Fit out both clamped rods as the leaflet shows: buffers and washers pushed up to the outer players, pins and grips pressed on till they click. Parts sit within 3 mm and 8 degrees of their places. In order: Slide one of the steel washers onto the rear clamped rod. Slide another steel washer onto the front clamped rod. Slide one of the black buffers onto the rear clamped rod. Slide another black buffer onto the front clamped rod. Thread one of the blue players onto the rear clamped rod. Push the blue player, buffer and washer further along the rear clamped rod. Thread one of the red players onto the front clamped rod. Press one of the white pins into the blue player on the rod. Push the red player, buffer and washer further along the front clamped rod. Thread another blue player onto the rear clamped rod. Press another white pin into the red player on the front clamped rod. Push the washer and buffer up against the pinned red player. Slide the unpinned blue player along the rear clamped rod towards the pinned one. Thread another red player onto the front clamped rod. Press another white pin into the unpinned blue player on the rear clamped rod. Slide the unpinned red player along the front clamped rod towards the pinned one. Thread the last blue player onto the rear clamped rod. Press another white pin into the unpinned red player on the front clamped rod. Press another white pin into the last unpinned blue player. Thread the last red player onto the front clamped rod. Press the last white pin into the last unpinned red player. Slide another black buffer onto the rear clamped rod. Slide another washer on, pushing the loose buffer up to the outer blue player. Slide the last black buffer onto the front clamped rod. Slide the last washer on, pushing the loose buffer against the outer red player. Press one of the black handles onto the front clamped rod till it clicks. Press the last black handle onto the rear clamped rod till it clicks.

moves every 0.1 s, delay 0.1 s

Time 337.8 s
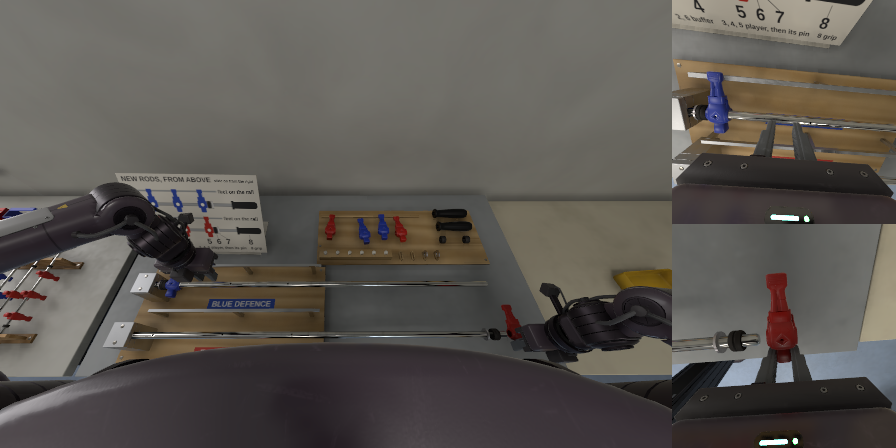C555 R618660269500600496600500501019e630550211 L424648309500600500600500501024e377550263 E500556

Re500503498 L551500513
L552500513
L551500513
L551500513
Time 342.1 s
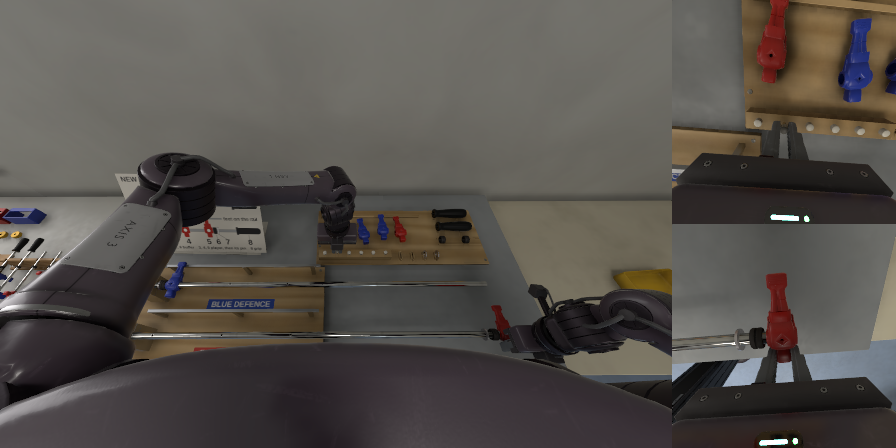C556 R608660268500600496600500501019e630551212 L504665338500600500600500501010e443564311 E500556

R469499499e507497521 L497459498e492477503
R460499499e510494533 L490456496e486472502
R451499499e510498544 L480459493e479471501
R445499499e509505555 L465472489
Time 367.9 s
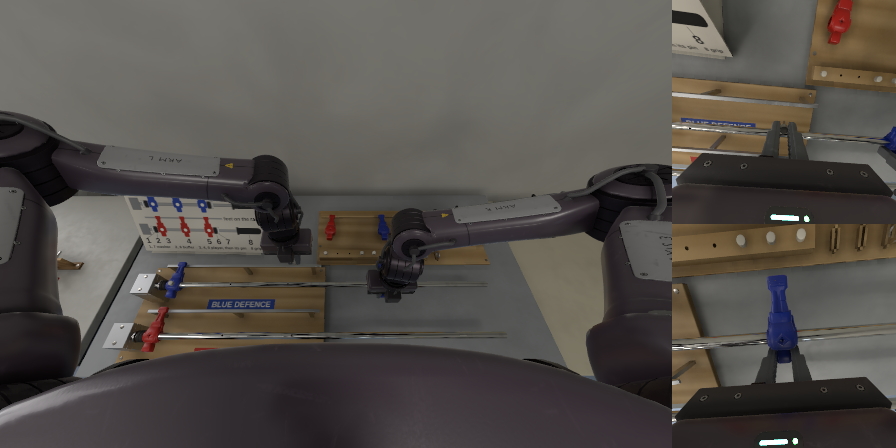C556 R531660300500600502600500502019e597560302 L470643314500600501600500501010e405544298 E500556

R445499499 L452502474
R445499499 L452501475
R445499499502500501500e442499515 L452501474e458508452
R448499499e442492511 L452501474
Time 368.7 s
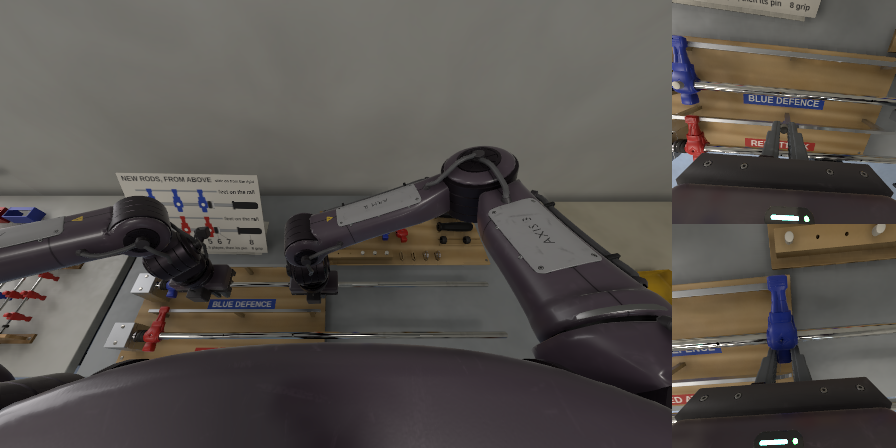C556 R488660300501600502600499501019e555563311 L428645293500600500600500501010e375549250 E500556

R481498499 L454501474
R489499499 L453502474e502506434
L452502474e507497442
R501499499500500500500 L452501475e510493450
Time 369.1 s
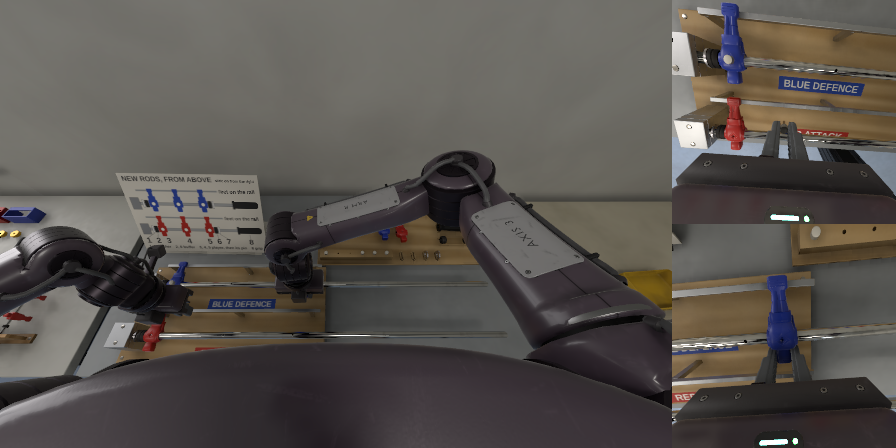C556 R483660300500600502600500501019e550564311 L407646282501600500600499501010e376552220 E500556

L455500477e512496458
L465500481e510497471
L477500486e505494484
L489500493e501495495
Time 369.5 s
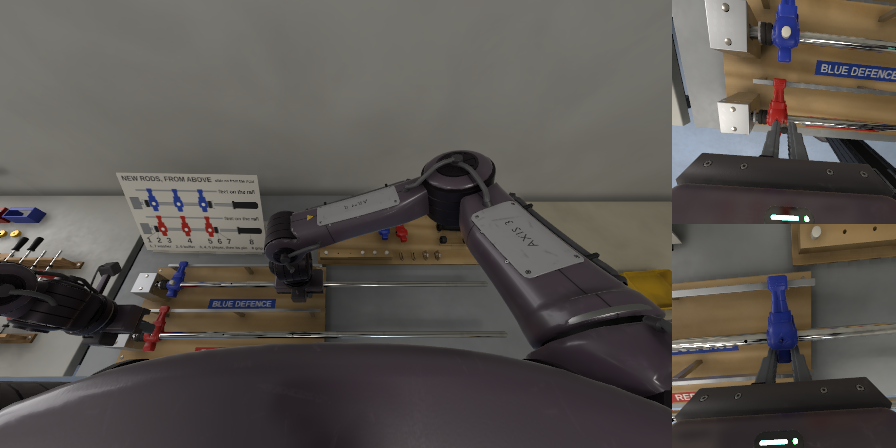C555 R483660300500600501600500502019e550564311 L392646274500600500600500501010e381549206 E500556

hold
L501499499
hold
hold
hold
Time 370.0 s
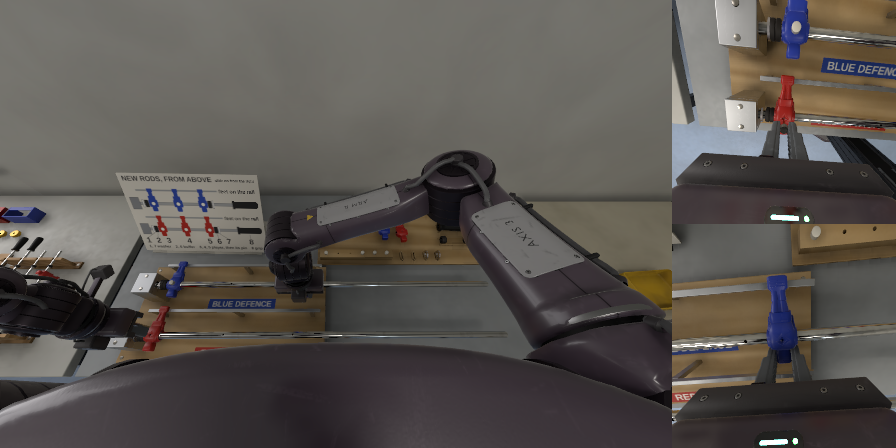C556 R483660300500600501600500501019e550564311 L390646273500600500600500501010e381549206 E500556

L502499499
R501498500 L503499499
hold
hold
hold
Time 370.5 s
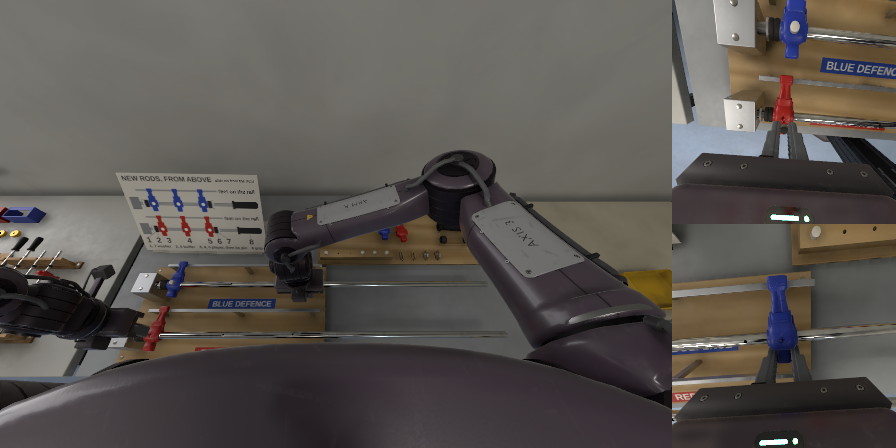C556 R483660300500600501600500501019e550564311 L391646273500600500600500501010e381549206 E500556

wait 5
L500503500
L499506500
L500505499
L501503499
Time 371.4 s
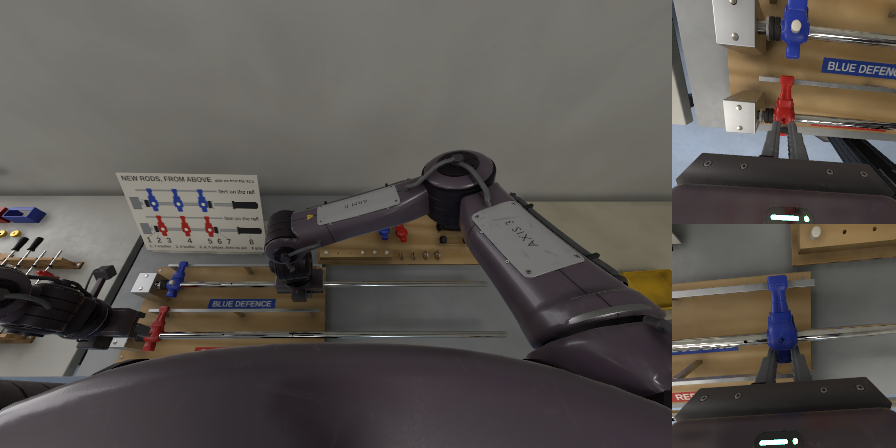C556 R483660300500600501600500501019e550564311 L391648273500600500600500501010e380549207 E500556

L501502499
L502502499
hold
L502500499
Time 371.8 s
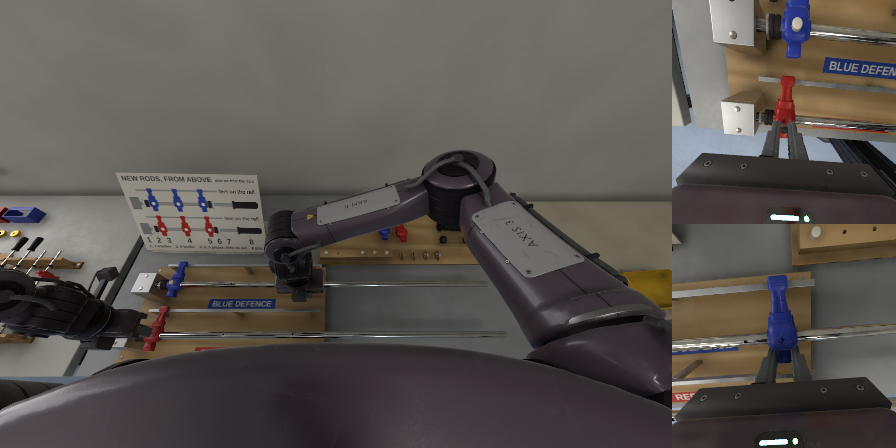C556 R483660300500600501600500501019e550564311 L391650273500600500600500501010e380549207 E500556

L503500499
hold
L502500499
L502502499
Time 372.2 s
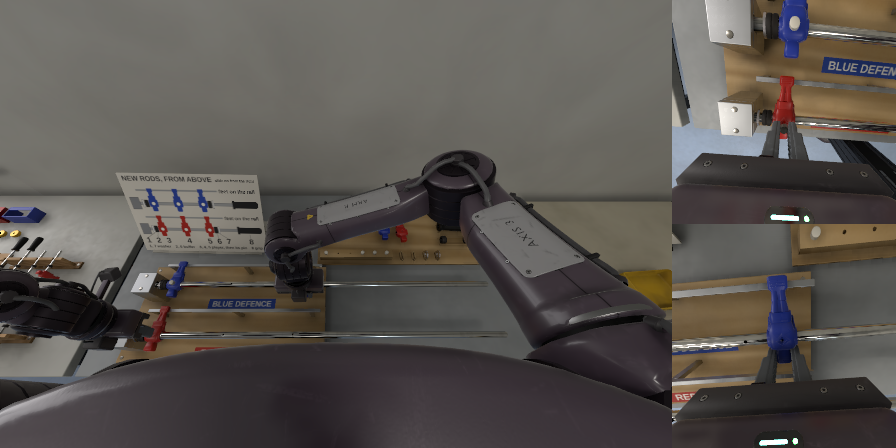C556 R483660300500600501600500501019e550564311 L391650273500600500600500501010e380549208 E500556

L501505499
L501506499
L501508499
L501510499
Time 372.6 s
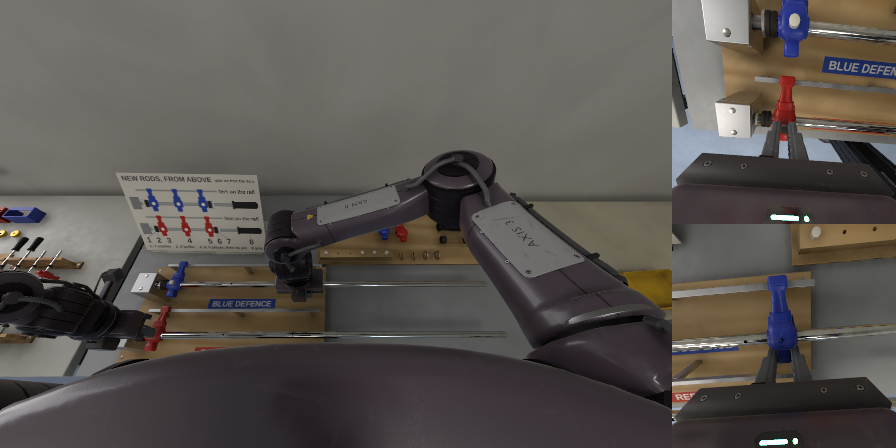C555 R483660300500600501600500501019e550564311 L391652273500600500600500501010e379548209 E500556

L501510499
L501511499
L500508499
hold
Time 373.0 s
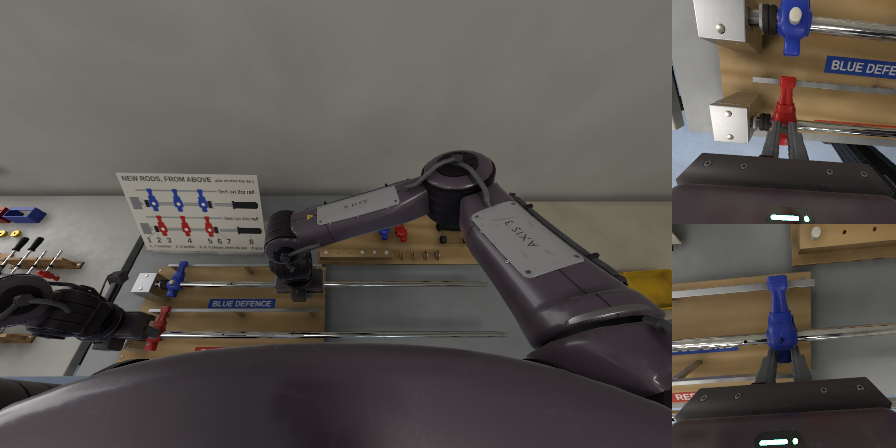C555 R482660300500600501600500502019e550564311 L391655274500600500600500501010e378548211 E500556

hold
hold
L501502499
L501499499
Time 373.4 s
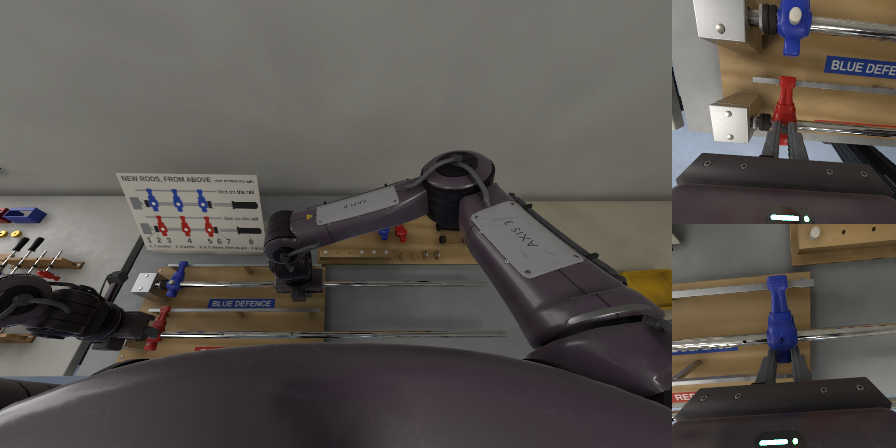C555 R482660300500600501600500501019e549564311 L391654274500600500600500501010e378548211 E500556

L501498499
hold
hold
L501498499500500500514
hold
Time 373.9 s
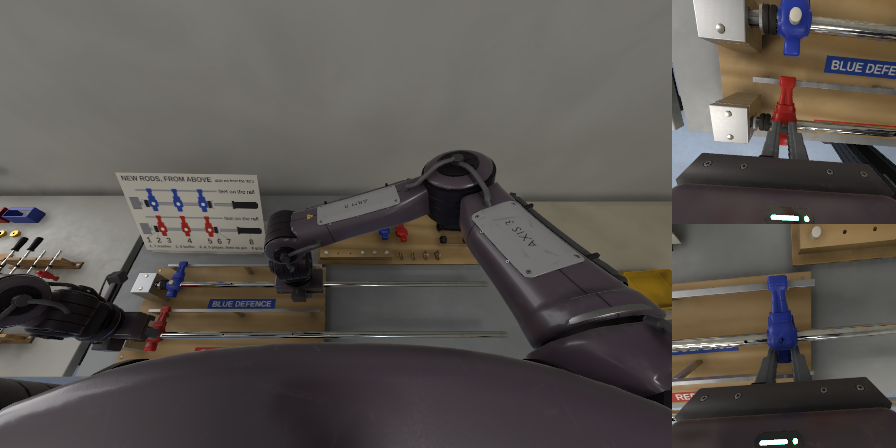C556 R483660300500600501600500502019e550564311 L392654273500600500600500501010e379548210 E500556

hold
hold
hold
hold
L499494499
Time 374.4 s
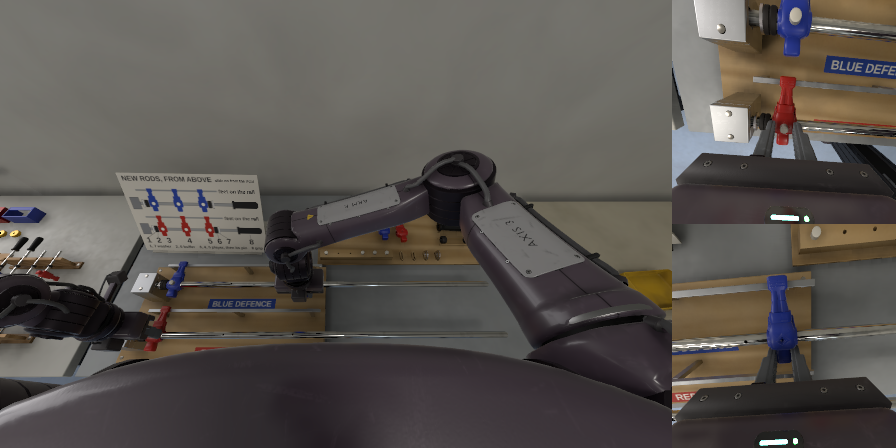C556 R483660300500600501600500502019e550564311 L392654273500600500600500501024e379548210 E500556

L497485499e503503493
L495483499500494500500
L496489499500483500500
L497495499500475500516
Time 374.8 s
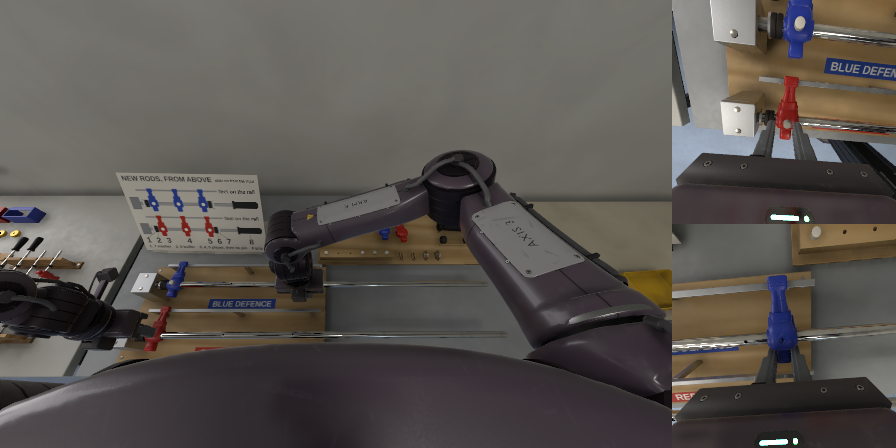C556 R483660300500600501600500502019e550564311 L390649273500600500600500508024e380549207 E500556

L497497499500471500500
L496497499500470500500e501505498
L496498499500469501500e500505499
L497498499500469501500e500505499
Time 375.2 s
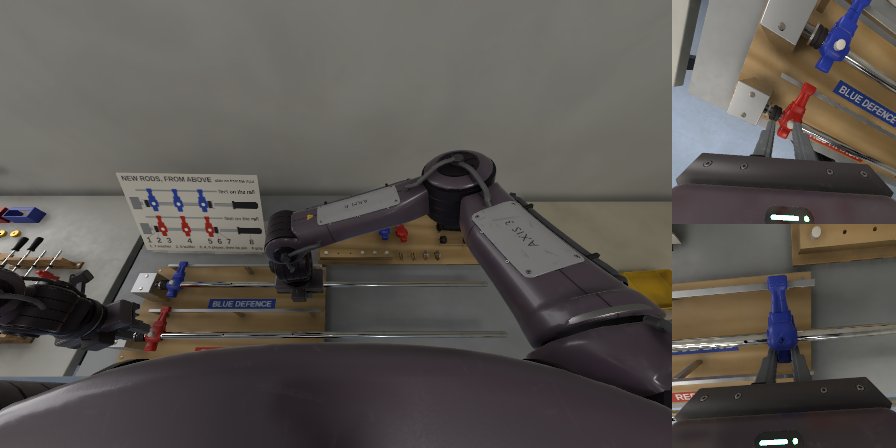C556 R483660300500600501600500502019e550564311 L388648273500600500587499550027e381550205 E500556

L497498498500470500500
L496499499500470500500e498495504
L495499499500469500500e497492505
L495499499500469500500e499498503
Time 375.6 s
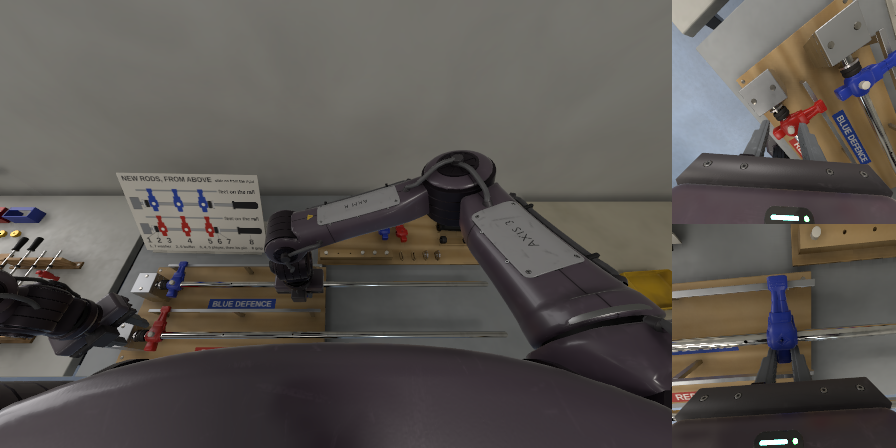C555 R483660300500600501600500502019e550564311 L386648273500600500555500584040e381549206 E500556

L495499499500469500500e500505499
L495499499500471500500
L495499499500474500500
L497499499500481500500
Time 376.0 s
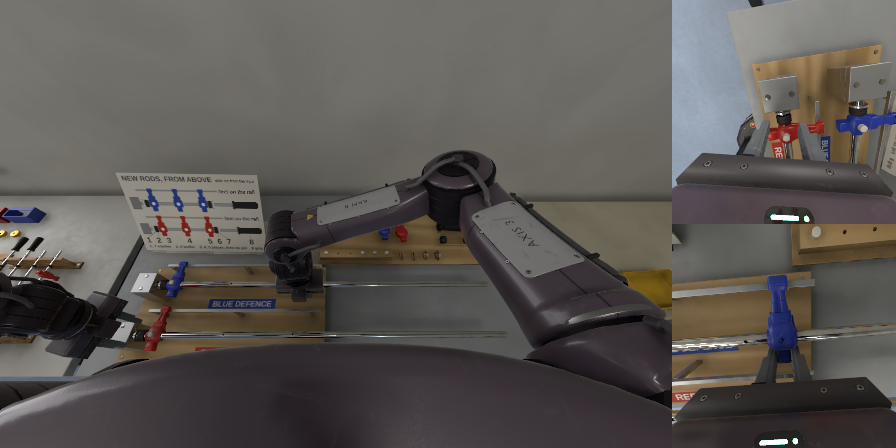C556 R483660300500600501600500502019e550564311 L383648273500600500512500599040e381550205 E500556

L499499499500491500500
hold
hold
hold
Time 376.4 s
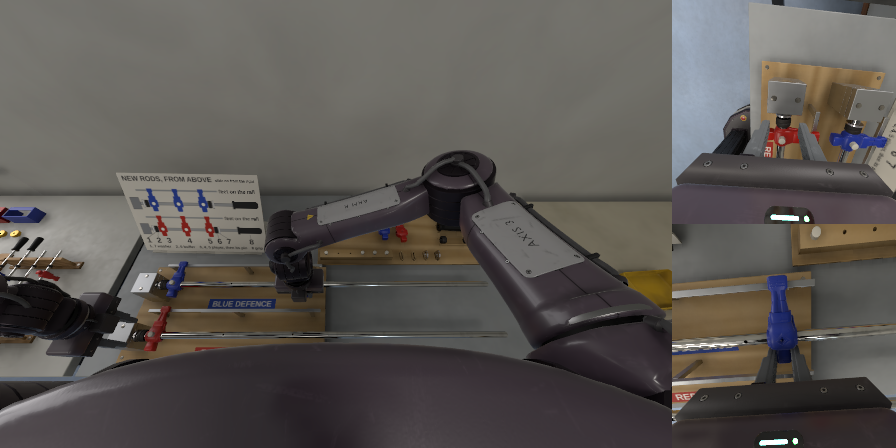C556 R483660300500600501600500501019e550564311 L382648273500600500499500600040e381550205 E500556

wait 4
L502508499
L502516499
L501520498
L501520498e497503510
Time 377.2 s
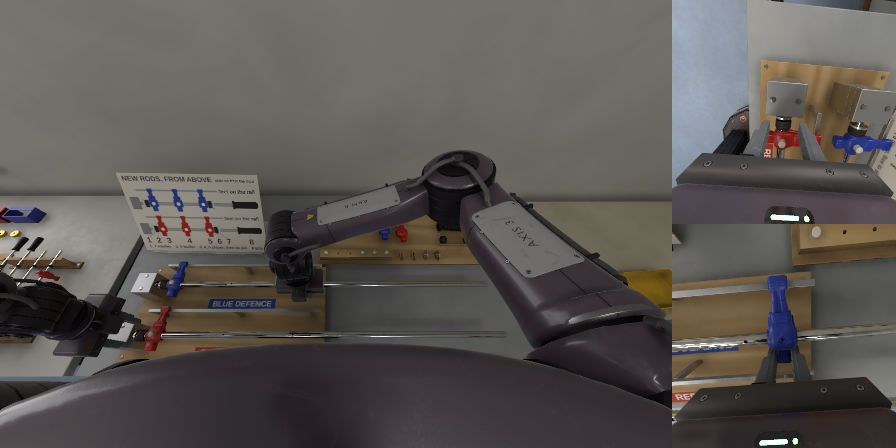C556 R483660300500600501600500501019e550564311 L382653273500600500499500600040e380550207 E500556

L501515499e497504507
L501509499
L501504499
hold
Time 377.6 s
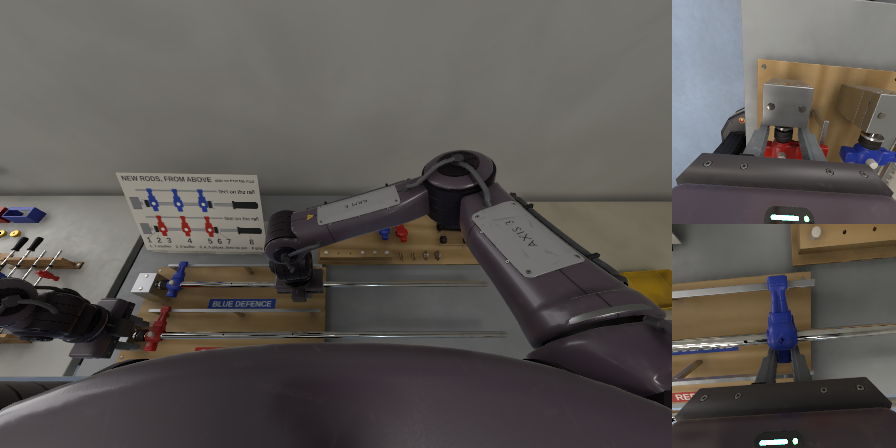C556 R483660300500600501600500501019e550564311 L382659273500600500499500600040e379551209 E500556

hold
L501499499500500500497
hold
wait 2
L501499499500500501497
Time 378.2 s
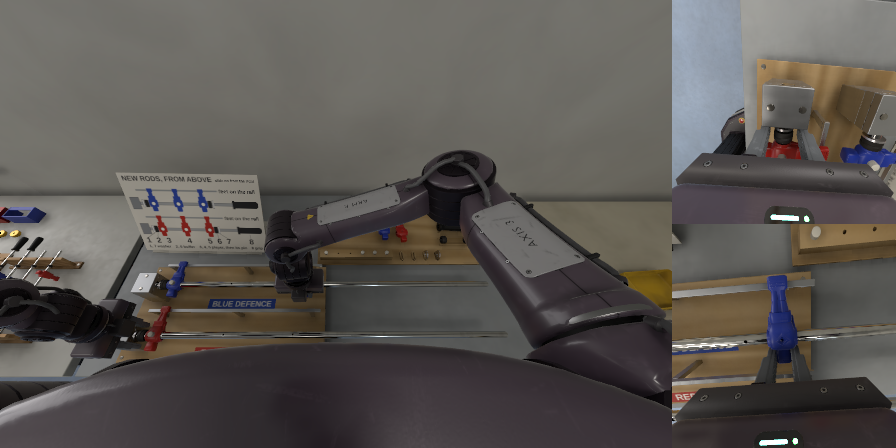C556 R483660300500600501600500501019e550564311 L382659273501600500499500600037e379551210 E500556

hold
L502499499500500500497
hold
L501499499501500500497
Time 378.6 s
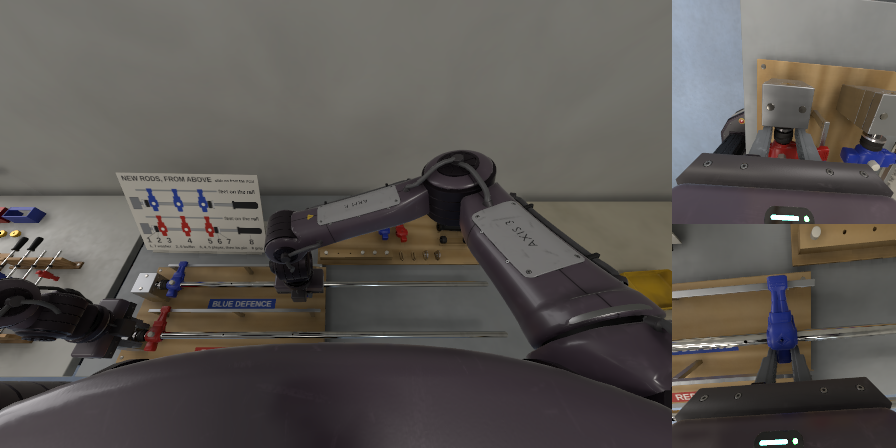C556 R483660300500600501600500501019e550564311 L382659273500600500499500600031e379551210 E500556

hold
L501499499500500500497
hold
hold
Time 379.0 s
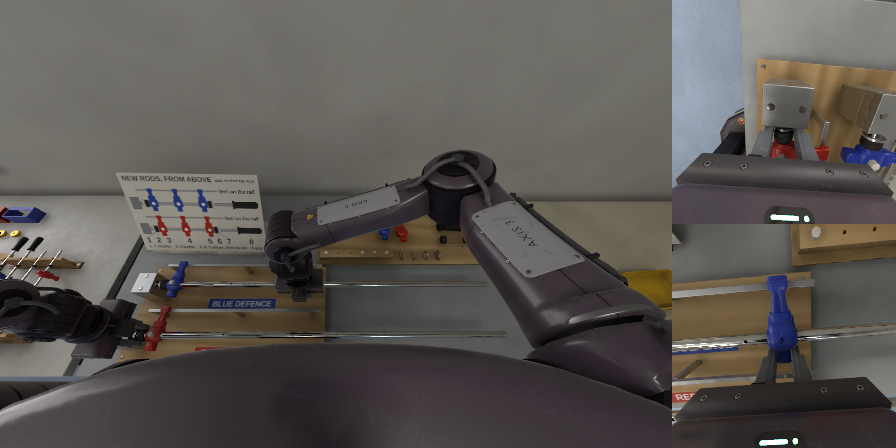C556 R483660300500600501600500501019e550564311 L382659273500600500500500600028e379551209 E500556

hold
L502499499500500500490
L504499499500500500490
L505499499500500500490
L504499499
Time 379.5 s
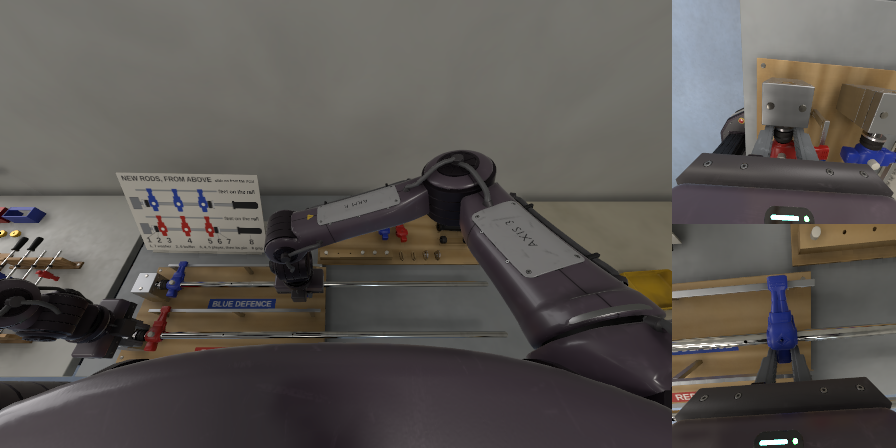C556 R483660300500600501600500501019e550564311 L383659273500600500499500600027e379551210 E500556

L504499499
L504499499
hold
hold
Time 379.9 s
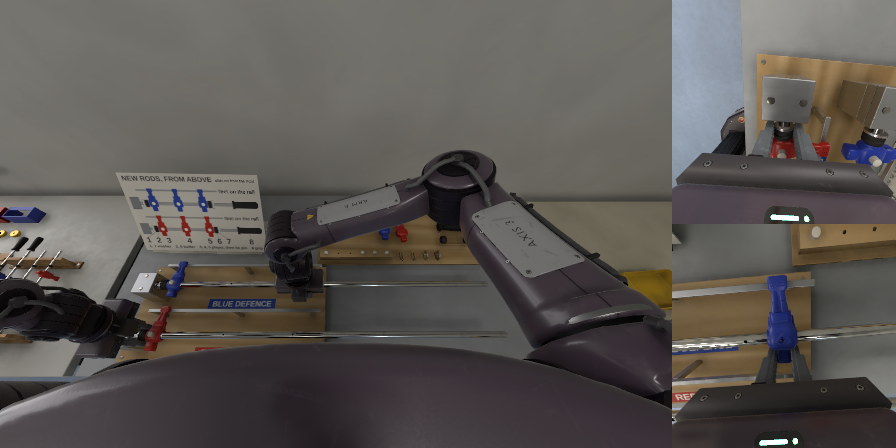C556 R483660300500600501600500501019e550564311 L384659273500600500499500600027e379551210 E500556

hold
L500499499
L498499499
hold
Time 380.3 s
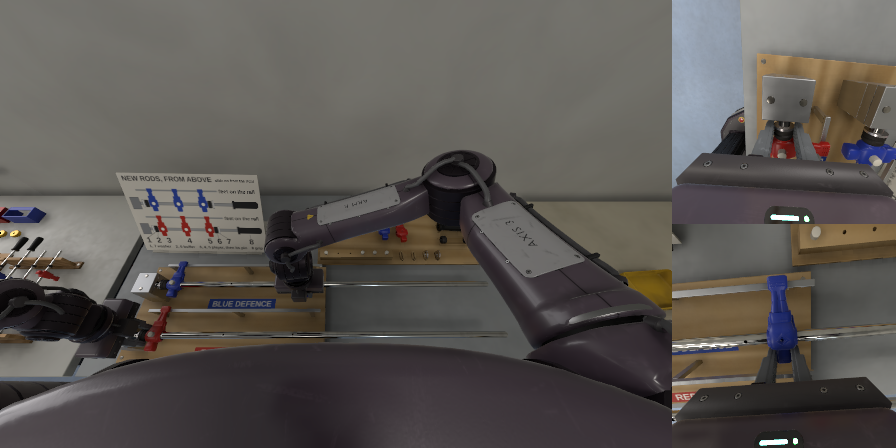C556 R483660300500600501600500501019e550564311 L384659273500600500500500600027e379551210 E500556

hold
hold
L501499499500500500513
hold
hold
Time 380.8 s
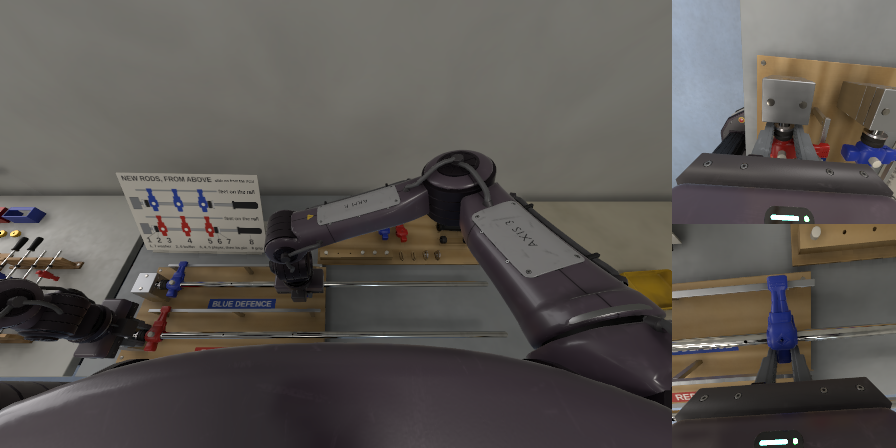C556 R483660300500600501600500501019e550564311 L384659273500600500499500600027e379551210 E500556

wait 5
R501499499500500500512
hold
hold
hold
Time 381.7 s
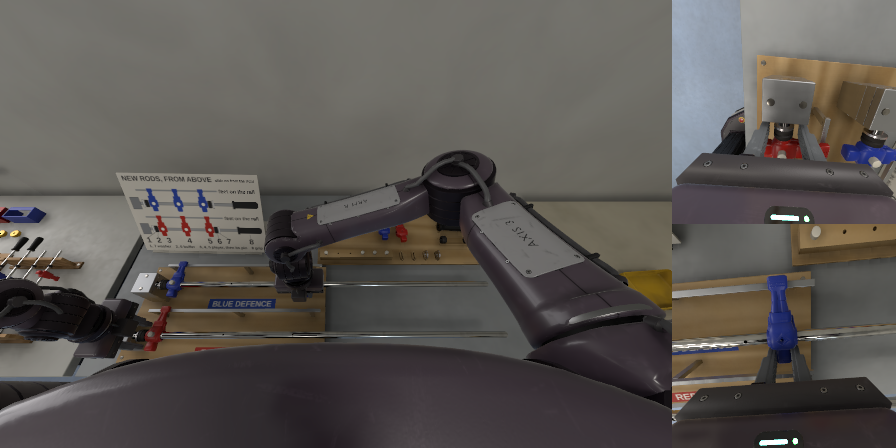C556 R483660300500600501600500501019e550564311 L384659273500600500499500600040e379551210 E500556

hold
hold
L501493499
L501482499
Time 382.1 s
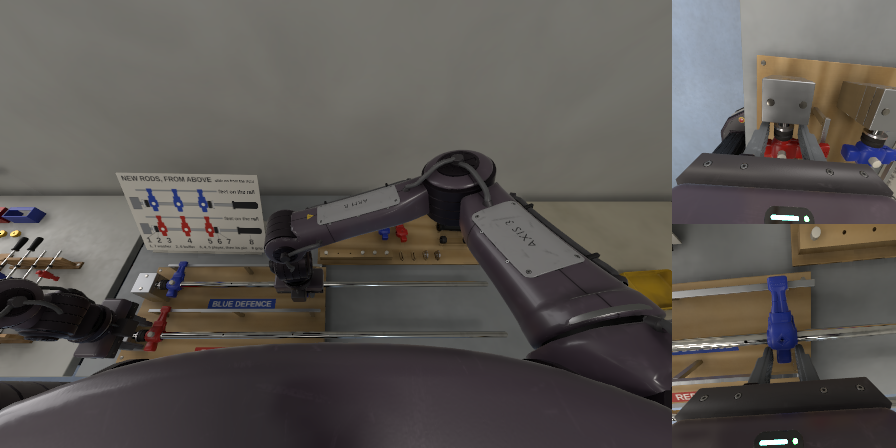C556 R483660300500600501600500501031e550564311 L384659273500600500500500600040e379551209 E500556

L506475499
L515474502500503500500
L524481505500509500491e499503504
L533491508500516500500e495503514
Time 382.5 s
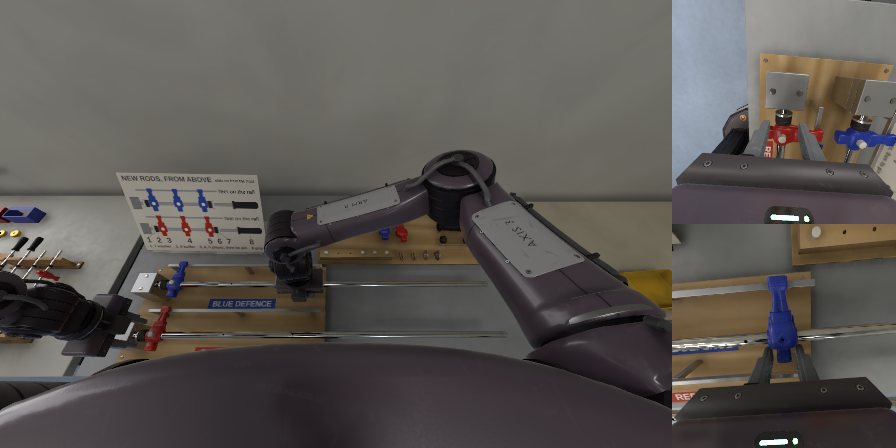C555 R483660300500600501600500502031e550564311 L388649274500600500503500600040e380550207 E500556

R501493500e498493501 L542498511500521500500e491501524
R501483500e498481503 L549500512500523500500e489499535
R505476501e502476504 L553501513500524500500e487500544
R512472505e514483504 L554501512500524500500
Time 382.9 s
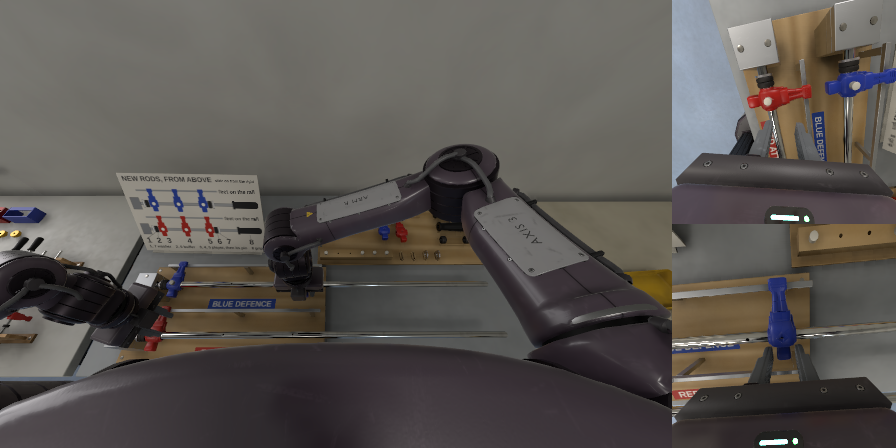C556 R483655300500600501600500502031e551557312 L407648279500600500535500594031e375551221 E500556

R523476513500499500500e525491503 L554500513501524500500
R535489521e534494502 L554500513500524500500
R543498526499499500500e541493500 L554501513500523500500
R545501527499498500500e541493498 L554501513500523500500
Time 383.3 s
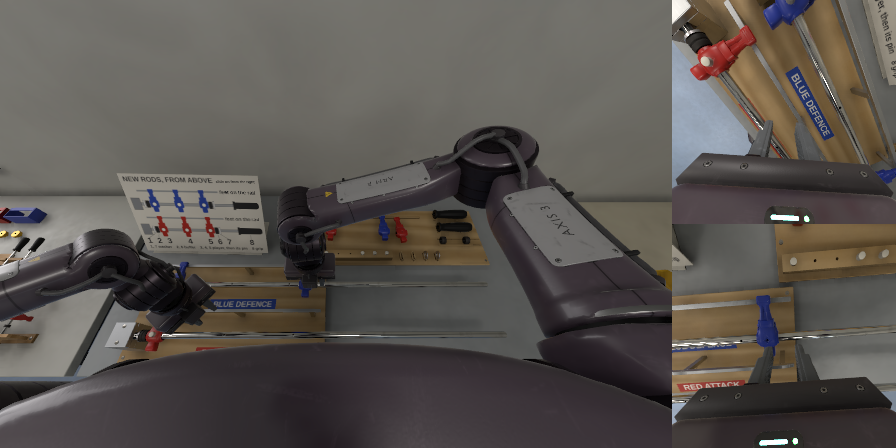C555 R494648308500600501600500502031e566554313 L430650285500600500566500575031e375551252 E500556

R544501527e538493496 L554501513500524500500
R544501527499499500500e537494493 L553501512500524500500
R544502526499499500500 L553500512500524499500
R545505527500499500500 L554500512500524499500
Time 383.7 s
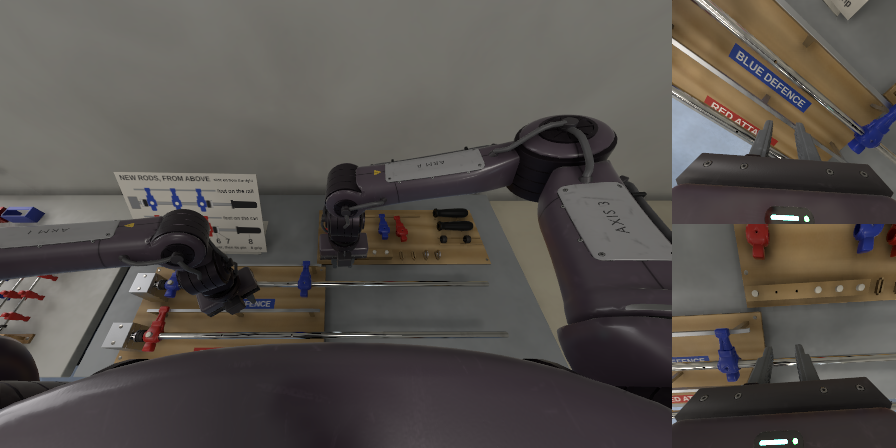C556 R513648320500600499600500505031e582551309 L452650291499600500588501547031e389552282 E500556

R544507527500499500500 L553501512500524500500
R544507527499499500500 L552501513501523500500
R544509526499498500500 L546501510500520499500
R543511526 L534500507500515499500e534496521
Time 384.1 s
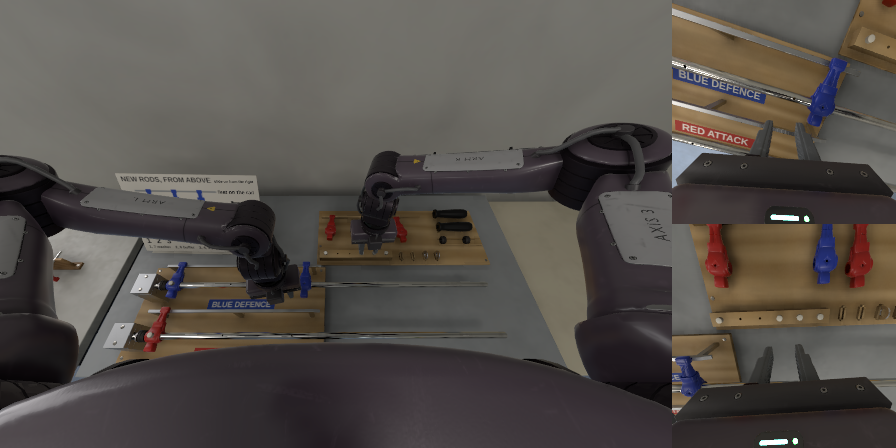C556 R532652332500600498600500507031e593550305 L475651297499600500599501513031e409555301 E500556

R542511526500499499500 L520499504500509500500e523491514
R541511526500499499500 L507499501501504500500
R539511526500499500500
R538513523499499500500e500503500
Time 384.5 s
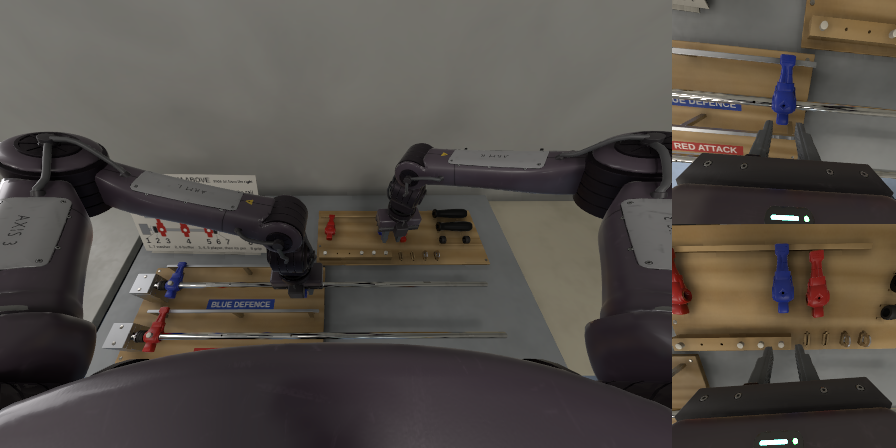C556 R550657344500600497600500509031e598551302 L482650299499600500600501501031e415553304 E500556

R529515518
R515518510
R506515503
R501506500 L500499499
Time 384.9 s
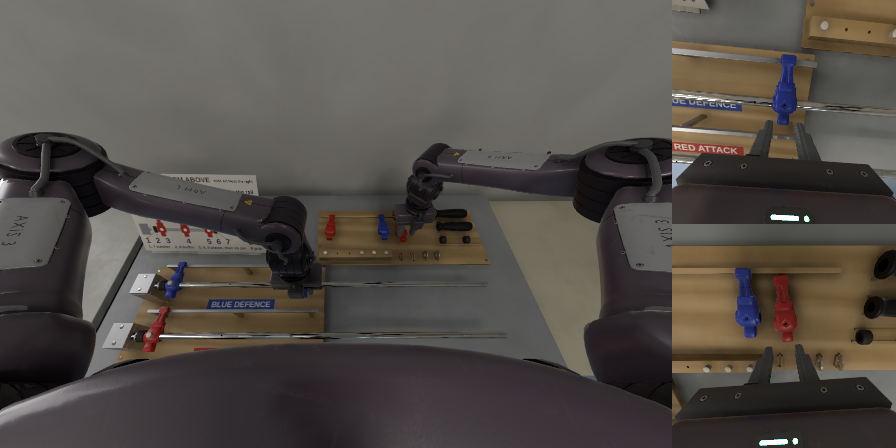C556 R561665351500600496600500509031e597554303 L482650299500600500600500501031e415553304 E500556

hold
hold
hold
hold
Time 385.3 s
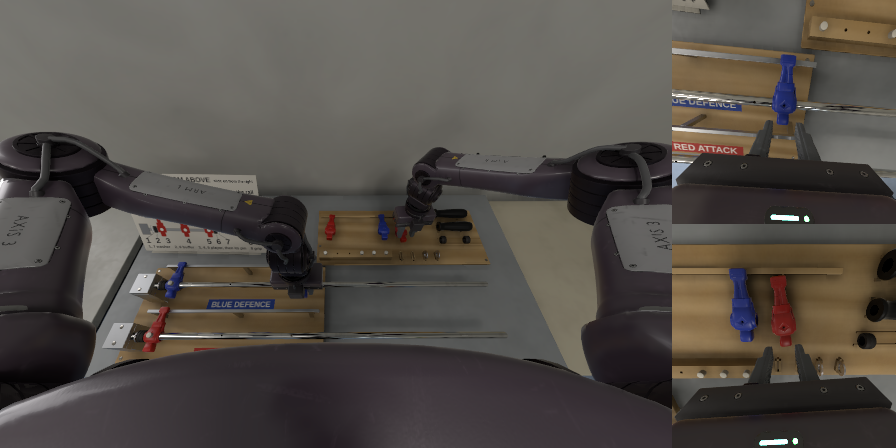C556 R561665351500600496600500509031e597554303 L482650299500600500600500501031e415553304 E500556

L499500499
R498499499 L498500500
L498500500
hold
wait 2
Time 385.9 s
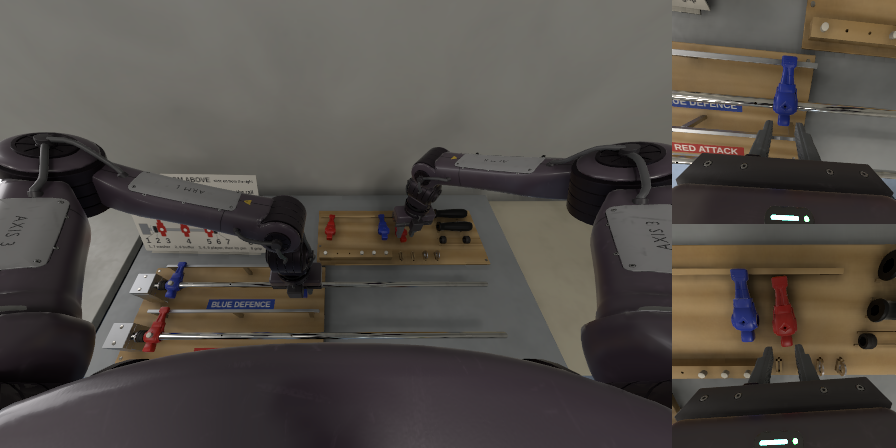C556 R561665352500600496600500509031e597554303 L482650299500600500600500501031e415553304 E500556

R501507499500498500500 L499506498
R503514500500497500500 L499513498
R502519500 L499517499
R501519500 L499518499
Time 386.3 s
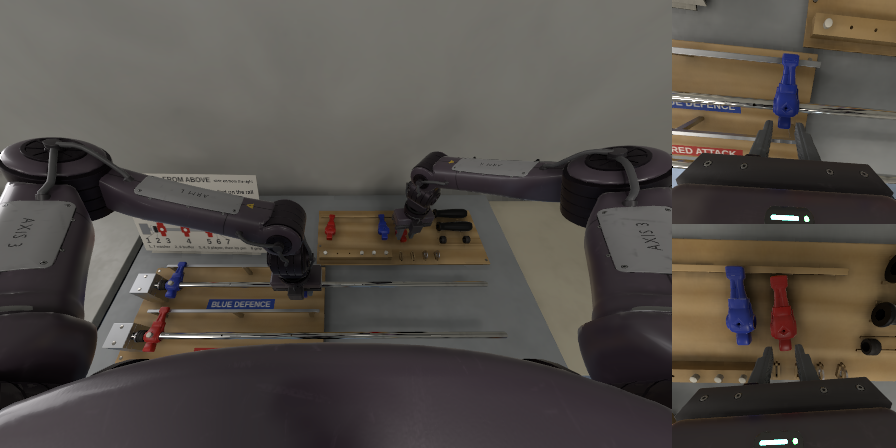C556 R562671352500600496599500512031e595557303 L482655299500600500600500501031e415556304 E500556

R500515499 L499514499
R500508499 L500509499
R500503498
hold
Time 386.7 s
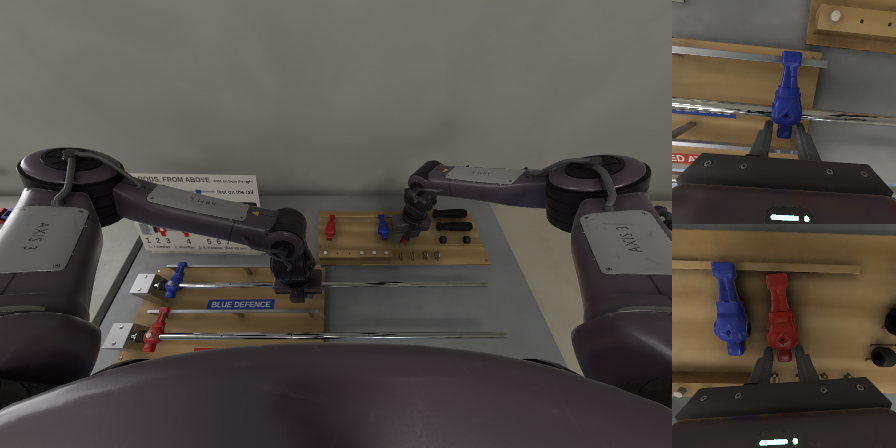C556 R562676352500600496599500512031e593560304 L481660299500600500600500501031e416558304 E500556

hold
R500499499501500500480 L499500499500500500483
hold
R500499500500500500500
